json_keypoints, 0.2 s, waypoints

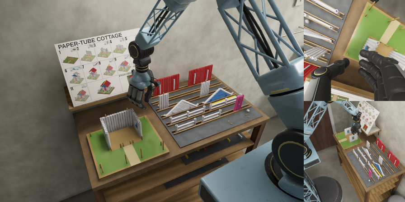R 728 137 186, 0 3 -100, -32 95 3, 26, tips 0 -26 176, 30 23 178, 0 23 178, -30 23 178. Base. Camera -77 489 870, 70 -35 -62, -47 -88 -3
{"arm": {"points": [727.4, 133.3, 305.9, 735.3, 115.4, 185.3, 720.5, 158.6, 186.6], "thumb": [0.0, -25.8, 175.9], "index": [30.3, 23.1, 177.9], "middle": [0.0, 23.3, 177.8], "ring": [-30.3, 23.1, 178.2]}, "base": [0.0, 0.0, 0.000]}

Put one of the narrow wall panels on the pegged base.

{"arm": {"points": [738.5, 109.1, 318.6, 749.4, 92.5, 198.1, 727.5, 132.1, 199.1], "thumb": [0.0, -26.5, 175.6], "index": [30.3, 23.2, 177.8], "middle": [0.0, 22.7, 177.6], "ring": [-30.3, 23.2, 177.6]}, "base": [0.2, 0.0, 0.000]}
